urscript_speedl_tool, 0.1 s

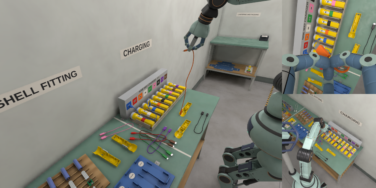R 249 228 791, -23 92 31, 55 38 -74, 0, tips 0 -6 131, 7 4 133, -8 4 133. Base. Camera 679, -2 53 85, 100 4 0

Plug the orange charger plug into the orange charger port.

speedl(in_tool([-0.099, -0.007, 0.004, 0.07, -0.19, -0.38]), a=5)
rq_move(255)
set_thumb([0.000, 0.000, 0.000])
set_index([0.000, 0.000, 0.000])
set_middle([0.000, 0.000, 0.000])
set_base([0.000, 0.000, 0.00])
